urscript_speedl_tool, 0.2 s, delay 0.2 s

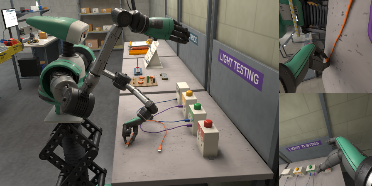R 108 142 933, 36 57 74, 93 -16 -32, 96, tips 15 -12 123, 21 106 124, 4 106 125, -13 107 122, -28 104 102. L -89 717 1144, -17 72 -67, 97 0 -24, 3, tips 15 -34 124, 16 -59 126, 7 -44 69, -10 -40 61, -21 -40 55. Base. Camera 733, -1 36 93, 100 4 0

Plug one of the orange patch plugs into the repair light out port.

speedl(in_tool([0.000, 0.000, 0.000, 0.00, 0.00, 0.00]), a=5) # right
rq_move(0) # right
set_thumb([0.000, 0.000, 0.000]) # right
set_index([0.000, 0.000, 0.000]) # right
set_middle([0.000, 0.000, 0.000]) # right
set_ring([0.000, 0.000, 0.000]) # right
set_little([0.000, 0.000, 0.000]) # right
speedl(in_tool([0.017, 0.077, -0.187, -0.60, 0.00, -0.62]), a=5) # left
rq_move(255) # left
set_thumb([0.000, 0.000, 0.000]) # left
set_index([0.000, 0.000, 0.000]) # left
set_middle([0.000, 0.000, -0.006]) # left
set_ring([0.000, -0.005, -0.001]) # left
set_little([-0.002, -0.005, -0.005]) # left
set_base([0.000, 0.000, 0.00])
